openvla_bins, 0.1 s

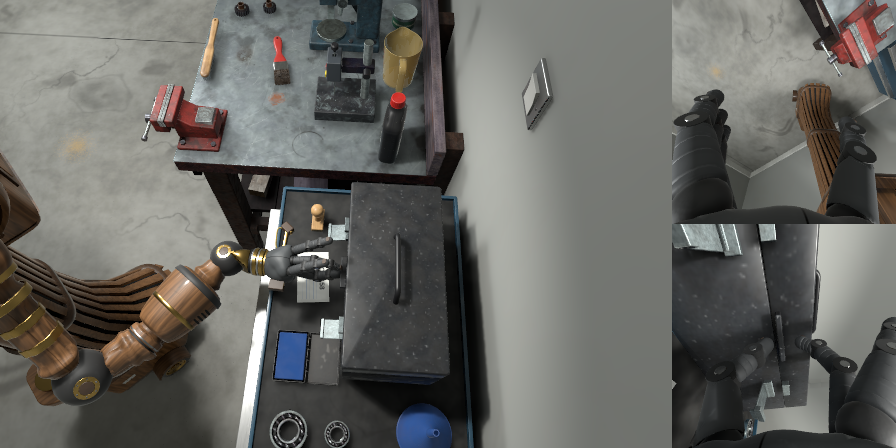R -3 99 919, 99 10 -10, -4 -44 -90, 24, tips 0 -22 145, 23 102 129, 0 20 146, -23 103 129. L -728 -594 1028, 0 44 90, 66 68 -33, 126, tips 0 76 145, 23 -74 147, 0 -74 147, -23 -74 147. Camera 1004, 0 -44 -90

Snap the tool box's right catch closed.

122 132 129 129 123 130 62 128 126 128 128 128 128 128 130 128 128 128 128 128 128 128 128 128 128 255 128 128 128 128 128 128 128 128 128 128 128 128
